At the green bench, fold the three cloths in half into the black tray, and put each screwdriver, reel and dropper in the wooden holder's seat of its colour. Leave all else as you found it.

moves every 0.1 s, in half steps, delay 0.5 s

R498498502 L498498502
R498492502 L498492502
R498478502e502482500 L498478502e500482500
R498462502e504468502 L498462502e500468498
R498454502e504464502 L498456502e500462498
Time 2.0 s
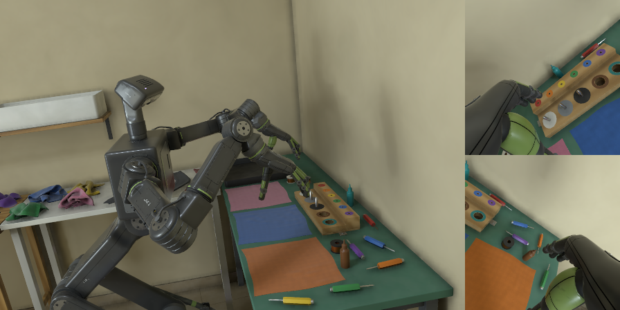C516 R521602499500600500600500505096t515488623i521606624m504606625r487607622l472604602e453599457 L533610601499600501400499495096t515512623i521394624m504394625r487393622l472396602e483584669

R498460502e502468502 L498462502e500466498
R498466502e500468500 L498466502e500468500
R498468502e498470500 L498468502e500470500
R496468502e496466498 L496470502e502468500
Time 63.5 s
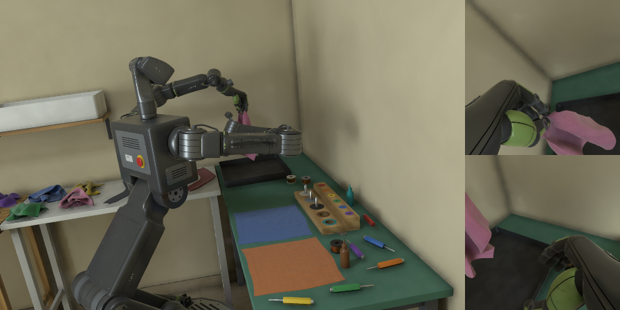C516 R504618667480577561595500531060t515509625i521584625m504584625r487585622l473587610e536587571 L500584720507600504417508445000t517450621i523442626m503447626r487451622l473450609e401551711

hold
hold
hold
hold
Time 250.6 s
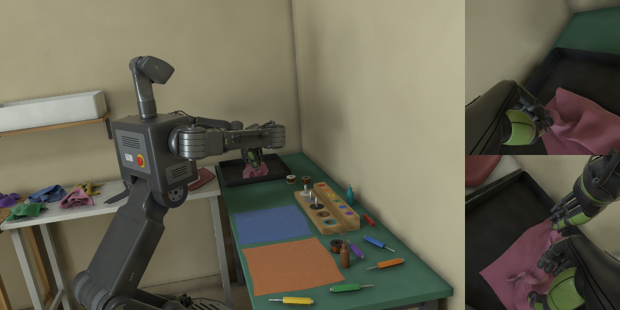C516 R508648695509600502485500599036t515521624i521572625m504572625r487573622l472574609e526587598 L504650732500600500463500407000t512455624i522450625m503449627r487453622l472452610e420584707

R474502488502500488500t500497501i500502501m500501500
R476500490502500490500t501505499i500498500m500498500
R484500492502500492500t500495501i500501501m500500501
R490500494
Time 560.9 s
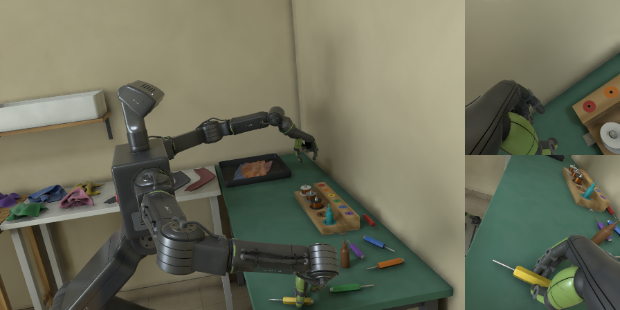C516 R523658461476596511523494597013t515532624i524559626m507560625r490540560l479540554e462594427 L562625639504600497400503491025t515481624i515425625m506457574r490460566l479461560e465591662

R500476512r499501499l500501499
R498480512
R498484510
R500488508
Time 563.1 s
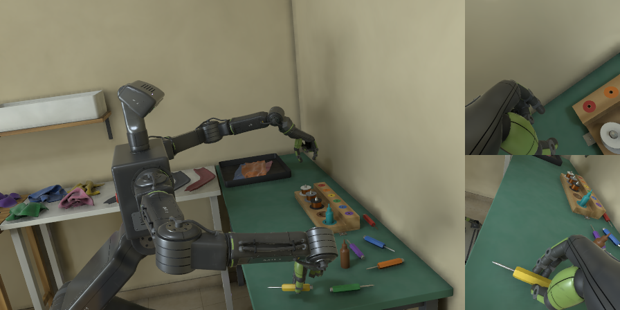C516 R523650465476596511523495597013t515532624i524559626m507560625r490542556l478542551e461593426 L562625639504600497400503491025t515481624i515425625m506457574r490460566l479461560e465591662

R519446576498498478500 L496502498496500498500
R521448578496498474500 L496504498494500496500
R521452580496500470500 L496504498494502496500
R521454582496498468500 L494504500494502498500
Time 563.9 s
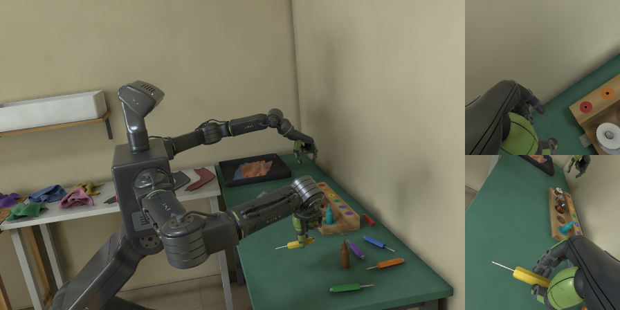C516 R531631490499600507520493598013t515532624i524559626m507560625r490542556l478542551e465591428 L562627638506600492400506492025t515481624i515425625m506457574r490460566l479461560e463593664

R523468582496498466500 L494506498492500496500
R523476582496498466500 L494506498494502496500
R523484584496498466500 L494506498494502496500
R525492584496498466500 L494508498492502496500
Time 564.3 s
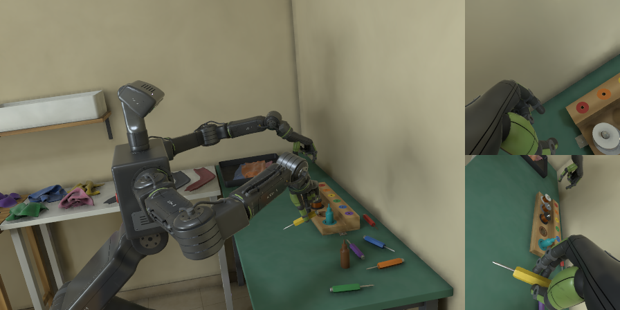C516 R537622508523597504517492598013t515532624i524559626m507560625r490542556l478542551e472588432 L561629638508599488400507493025t515481624i515425625m506457574r490460566l479461560e461595665

R527496582496498464500 L494508498492502496500
R527498582496498464500 L494506496494502496500
R525498584494498464500t503515495i498490496m499495498r500501499 L494506496494502496500
R527500582494498464500 L496506498492502496500
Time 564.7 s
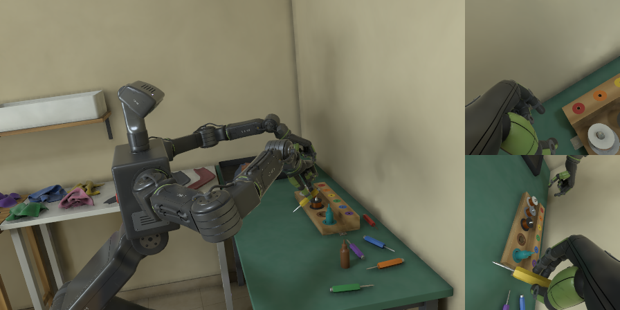C516 R544615526546589501514492599013t515532624i524559626m507560625r490542556l478542551e482584439 L560630637511598483401510494025t515481624i515425625m506457574r490460566l479461560e459597667

R527500582496498466500e549510574 L494506498494500496500
R529502582496498466500e545514576 L494506496494500498500
R529506582496498466500 L494504496494502498500
R531514580496498472500 L496504498494502496500
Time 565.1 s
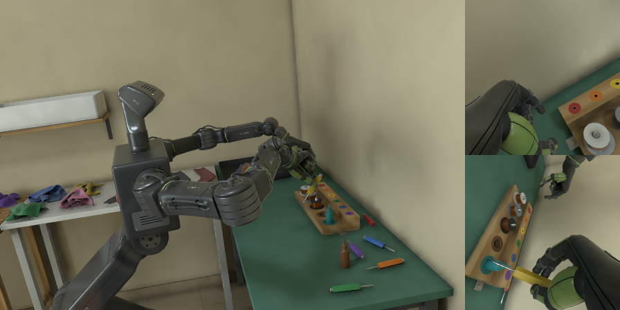C516 R551614545567574499510492599013t515532624i524559626m507560625r490542556l478542551e494582450 L560632636513597477401512495025t515481624i515425625m506457574r490460566l479461560e457600669

R533516580496498474500 L496504496
R533522578496498478500 L496504498496500498500
R533530576498498482500 L496502498496502498500
R531534566498498484500e511534570 L496500498498502498500
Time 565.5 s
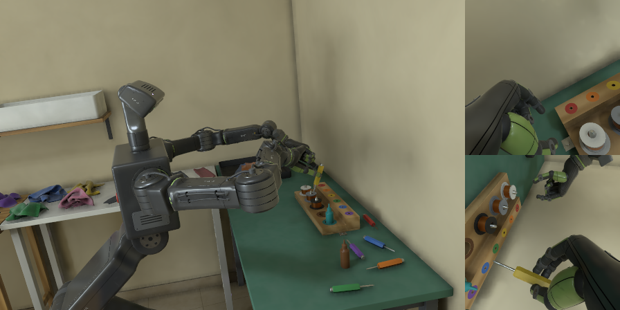C516 R558613563584555498507493599013t515532624i523559626m506560625r490543556l478542551e505584466 L559634635515595472401514495025t515481624i515425625m506457574r490460566l479461560e455602670

R527534552498500488500e507526562 L496500496498500498500
R520526536500500492500
R510520520 L498500496498500500500
R506504506500500496500
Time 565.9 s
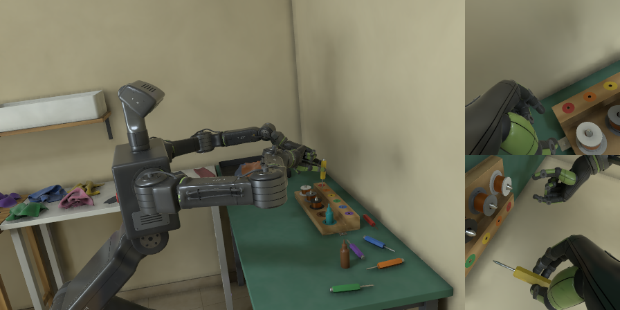C516 R565617581592539497505495600013t515532624i523559626m506560625r490543556l478542551e512591484 L559636635517593469401516495025t515481624i515425625m506457574r490460566l479461560e454603671

R502502500
hold
hold
hold
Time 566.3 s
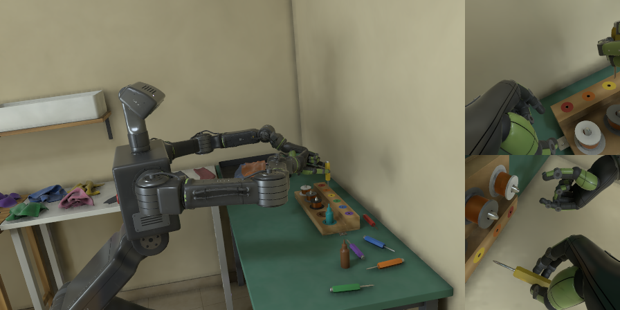C516 R571625594595531497504496600013t515532624i523559626m506560625r490543556l478542551e513598498 L558637635518593467402517495025t515481624i515425625m506457574r490460566l479461560e453605671

hold
R498498496
R500498494
R500498494
hold
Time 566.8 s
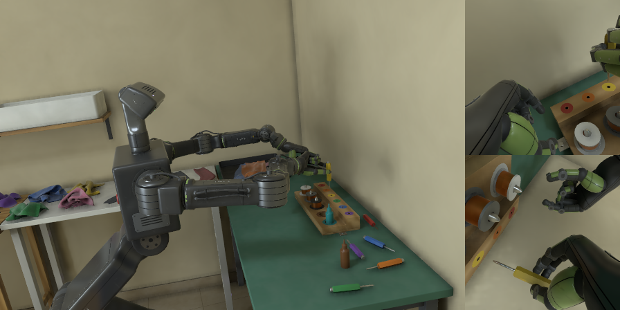C516 R572626595596529497504496600013t515532624i523559626m506560625r490543556l478542551e513599499 L558636635518592466402517495025t515481624i515425625m506457574r490460566l479461560e453605671

hold
hold
R500502496
R500506494
R502508494
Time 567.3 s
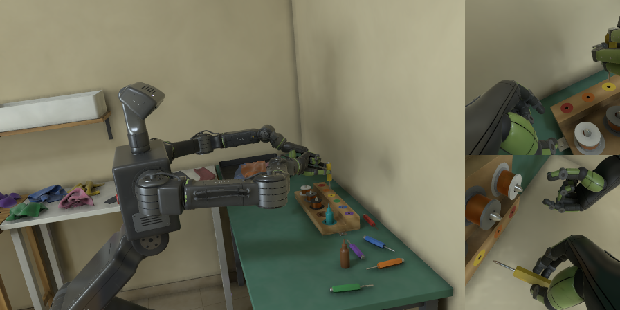C516 R573626595596529497504496600013t515532624i523559626m506560625r490543556l478542551e513599499 L558636635518592466402517495025t515481624i515425625m506457574r490460566l479461560e453605671

R502508496t502515496
R500508498
R498508498
R498508498
R498508498
R498508498
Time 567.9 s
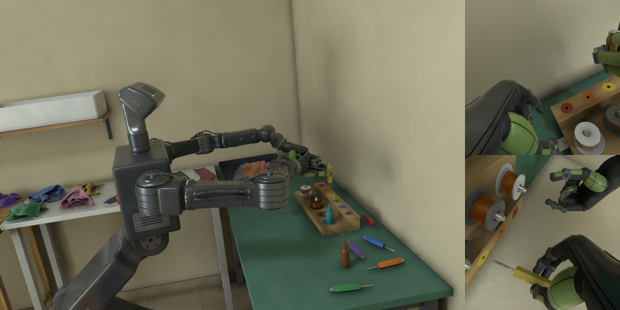C516 R573627594596529497504496600013t515532624i523559626m506560625r490543556l478542551e513600498 L558636635518592466402517495025t515481624i515425625m506457574r490460566l479461560e453605671

R500508498
R500508498
R498510498
R498510498
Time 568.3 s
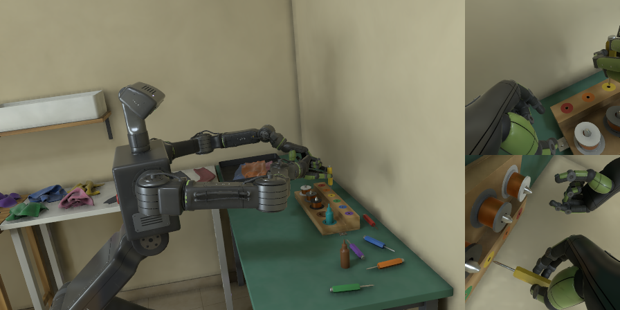C516 R573630594596529497504496600013t515532625i523559625m506560625r490543556l478542551e513602498 L558636635518592466402517495025t515481624i515425625m506457574r490460566l479461560e453605671

R498508498
R498508498
R498508498
R498508498
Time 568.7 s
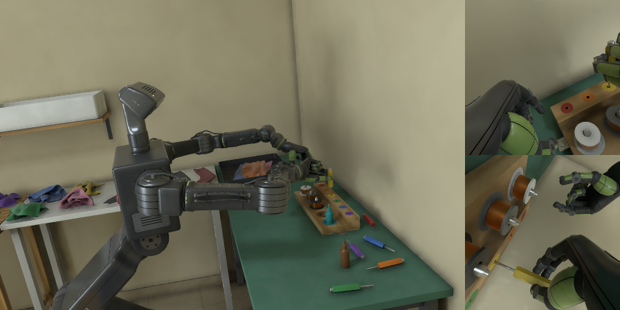C516 R573632594596529497504496600013t515532625i523559625m506560625r490543556l478542551e513603499 L558636635518592466402517495025t515481624i515425625m506457574r490460566l479461560e453605671

R500510498
R500510496
R498508496
R498508498
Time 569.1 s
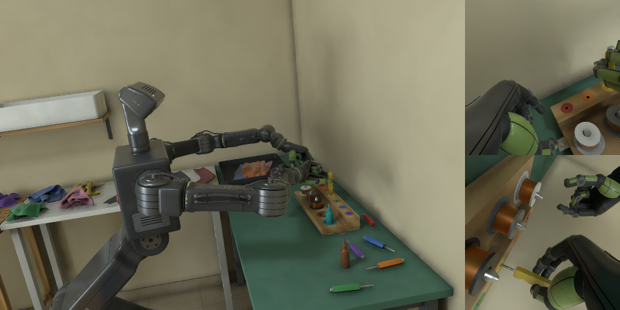C516 R573635594596529497505496600013t515532625i523559625m506560625r490543556l478542551e513605499 L558636635518592466402517495025t515481624i515425625m506457574r490460566l479461560e453605671

R498508498
R498508498
R500508498
hold
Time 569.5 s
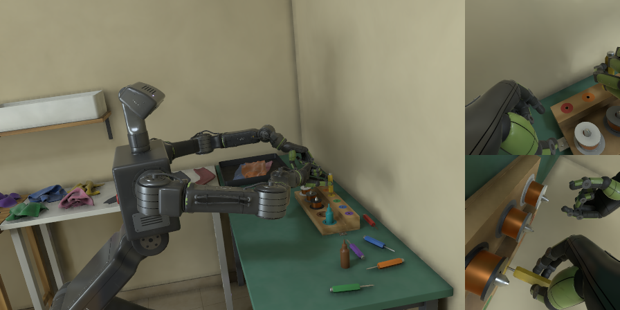C516 R573637594596529497504496600013t515532625i523559625m506560625r490543556l478542551e512607499 L558636635518592466402517495025t515481624i515425625m506457574r490460566l479461560e453605671

R498498498500498500500
hold
Rt501515495
Rt501509497i499494498m500497499
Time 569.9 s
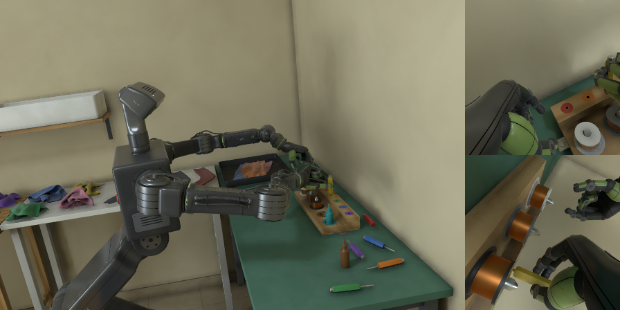C516 R573639594596529497505496600013t515532625i523559625m506560625r490543556l478542551e512609499 L558636635518592466402517495025t515481624i515425625m506457574r490460566l479461560e453605671

Rt500502500i500499500m500499500
Rt501498500i500502500m500502500
Rt501497500i500504500m500504500
Rt500493500i500509500m500508500r500499501l500499501
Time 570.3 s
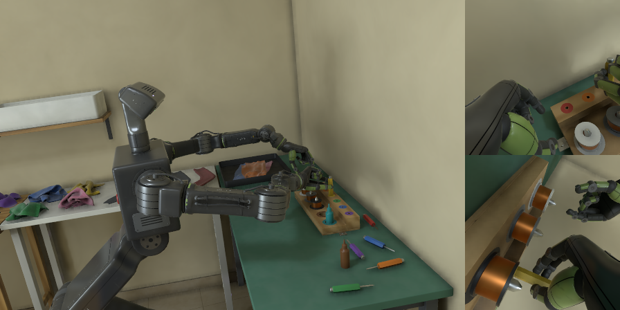C516 R573640594596529498504496600013t515532625i523559625m506560625r490543556l478542551e512609499 L558636635518592466402517495025t515481624i515425625m506457574r490460566l479461560e453605671

Rt500493500i500509500m500507500r500499502
Rt500496500r500500505l501498505
Rr500499504l501499503
Rr500499507l501499506
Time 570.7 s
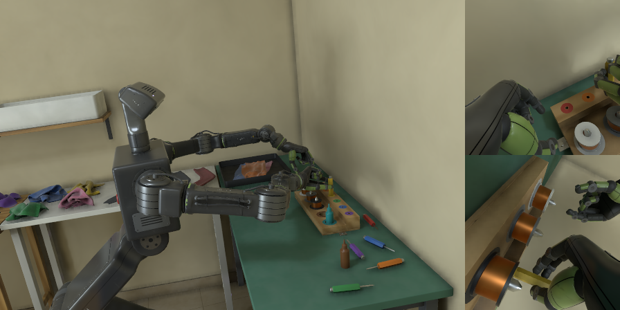C516 R573640594596529498504496600015t514530625i524560626m506561626r490543556l478542551e512609499 L558636635518592466402517495025t515481624i515425625m506457574r490460566l479461560e453605671

hold
Rr500499504
Rl500500502
hold
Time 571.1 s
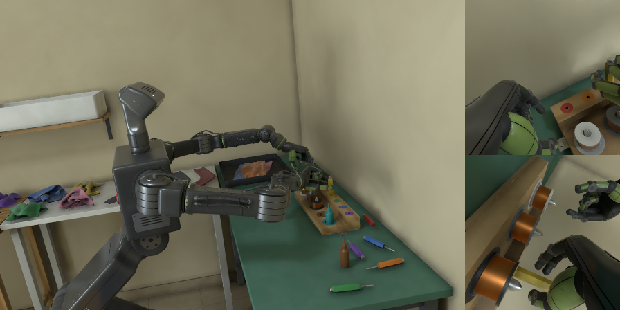C516 R573640594596529498504496600031t515524625i524569626m506569625r490542558l478540553e512609499 L558636635518592466402517495025t515481624i515425625m506457574r490460566l479461560e453605671

hold
R490494498
R480486496
R464474492500502502500e504478494
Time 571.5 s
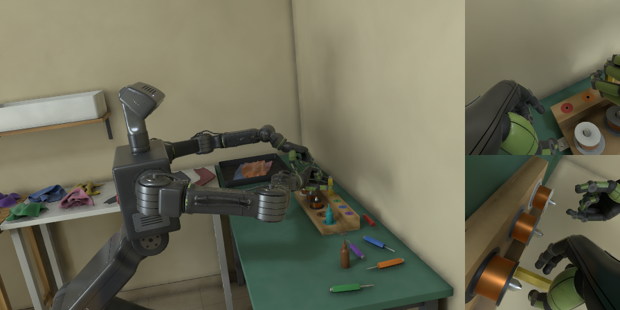C516 R573640594596529498504496600031t515523625i524570626m506570625r490540566l479539559e512609499 L558636635518592466402517495025t515481624i515425625m506457574r490460566l479461560e453605671

R452464488500504504500
R448458481502508506500
R450456469502512510500
R456456454502518516500
R463460442504522520500
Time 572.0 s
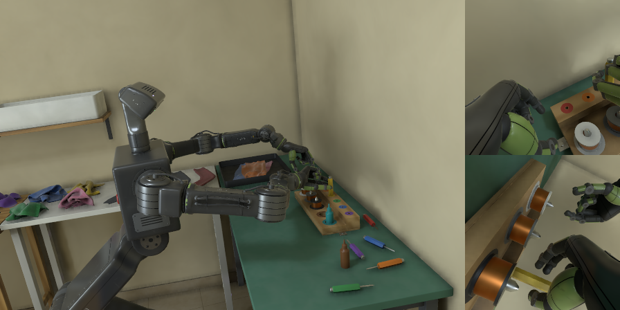C516 R571639594596529498504496600031t515523625i524570626m506570625r490540566l478539560e512609498 L558636635518592466402517495025t515481624i515425625m506457574r490460566l479461560e453605671

R467464434504526524500
R471468430504528526500e498470472
R473468432506528524500e496468472 Le504500498
R475470432506528524500
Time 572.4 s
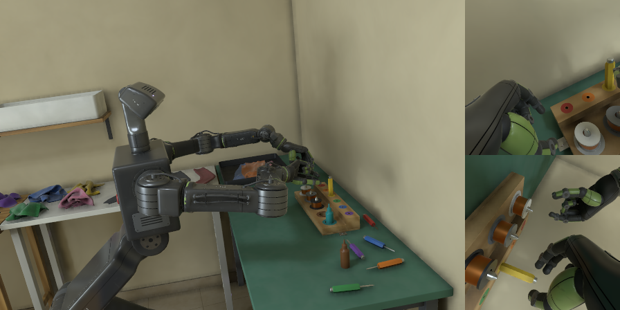C516 R559630589593536491511495599031t515523625i524570626m506570625r490540566l478539560e513601493 L558636635518592466402517495025t515481624i515425625m506457574r490460566l479461560e453605671

R477474434508530524500
R481480438510530522500
R487486444512530518500
R491492450514530516500
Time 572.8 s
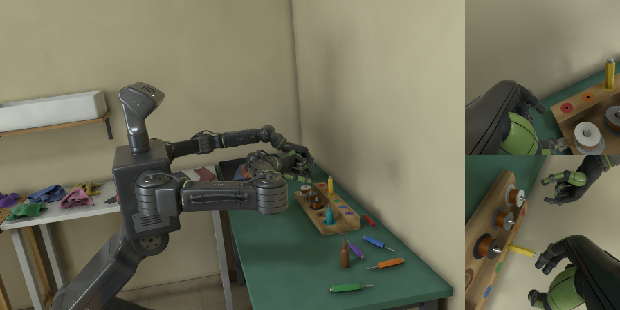C516 R553624576584550478528496596031t515523625i524570626m506570625r490540566l478539560e512597488 L558636635518592466402517495025t515481624i515425625m506457574r490460566l479461560e453605671

R494496454518530514500
R498498454518530512500
R498498454518530512500
R498498454518530512500e494498476
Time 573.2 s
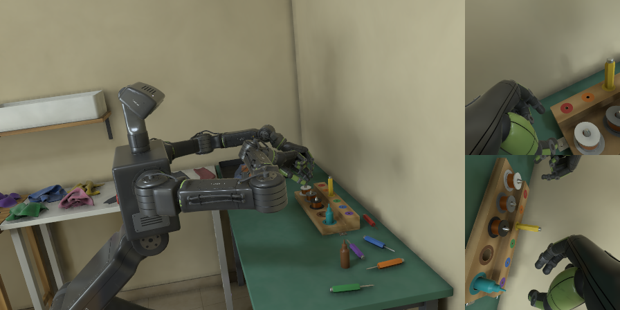C516 R547619560566566464550497586031t515523625i524570626m506570625r490540566l478539560e511593481 L558636635518592466402517495025t515481624i515425625m506457574r490460566l479461560e453605671

R498500454518530512500
R498498456518530510500
R498498454518530512500
R498498454518530512500
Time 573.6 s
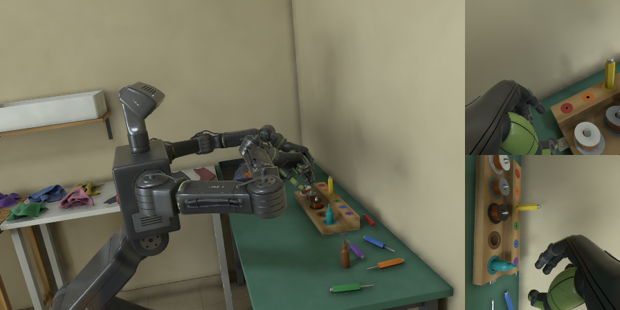C516 R545619551552576461567493574031t515523625i524570626m506570625r490540566l478539560e510594477 L558636635518592466402517495025t515481624i515425625m506457574r490460566l479461560e453605671

R498500454518530512500
R498500454518530512500
R498500454518530512500
R498500452518530510500
